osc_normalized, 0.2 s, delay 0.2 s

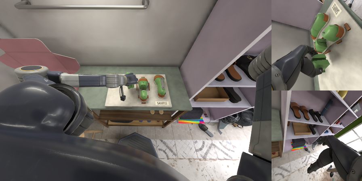R 283 -441 328, 9 4 -100, 92 -38 7, 96, tips 15 -12 123, 21 106 124, 4 106 125, -13 107 122, -28 104 102. L 456 228 107, 37 34 -86, -68 73 0, 40, tips 15 -17 124, 23 -73 125, 6 -72 125, -10 -40 61, -20 -40 54. Base. Head 23 57. Camera 97 28 649, 49 21 -84, 40 -92 0

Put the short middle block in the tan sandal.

[0.000, 0.000, 0.000, 0.000, 0.000, 0.000, -1.00, 0.000, 0.000, 0.000, 0.000, 0.000, 0.000, 0.000, 0.000, 0.000, 0.000, 0.000, 0.000, 0.000, 0.000, 0.000, 0.024, -0.213, 0.079, 0.000, 0.002, -0.189, 0.47, 0.000, 0.000, 0.000, 0.000, 0.000, 0.000, 0.000, 0.000, 0.000, 0.000, 0.000, 0.000, 0.000, 0.000, 0.000, 0.000, 0.000, 0.000, 0.000, 0.000]
